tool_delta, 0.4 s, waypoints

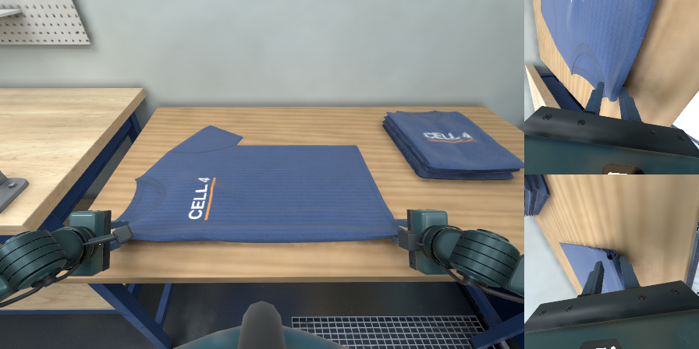R 308 460 319, 1 71 70, 1 70 -71, 30. L -316 460 315, 1 72 70, 1 70 -72, 28. Base. Head 0 42. Camera 1290, 0 67 74, 100 0 0

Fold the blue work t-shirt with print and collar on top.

R505511473494500500501 L496511473495500500503 B500500500
